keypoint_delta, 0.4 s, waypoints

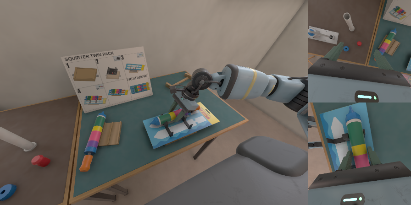R 96 403 312, -40 91 -13, -38 -3 92, 46. L -421 192 96, -22 91 35, 92 7 39, 93. Base. Head -22 45. Camera 463, 0 71 70, 100 0 0

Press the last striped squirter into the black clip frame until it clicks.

R484460494498501491497500521 L500500500
